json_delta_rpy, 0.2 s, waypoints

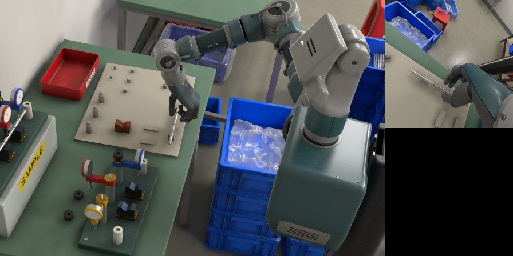R 438 -394 52, 28 4 -96, -95 -16 -28, 19, tips 15 30 124, 24 64 125, 6 63 125, -10 40 66, -22 39 59. Base. Camera 115 884 1183, 16 -73 -67, -95 -29 10

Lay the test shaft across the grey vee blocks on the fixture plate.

{"arm": {"position": {"x": 2.2, "y": -1.4, "z": -12.8}, "rotation": {"roll": 0.0, "pitch": 0.1, "yaw": 0.1}, "thumb": {"thumb_x": -0.3, "thumb_y": 0.0, "thumb_z": 0.0}, "middle": {"middle_x": -0.1, "middle_y": -0.7, "middle_z": -0.4}, "ring": {"ring_x": 0.0, "ring_y": 0.1, "ring_z": 0.0}, "little": {"little_x": 0.3, "little_y": -0.1, "little_z": 0.0}}, "base": {"forward": 0.2, "left": 0.0, "turn_left": 0.0}}
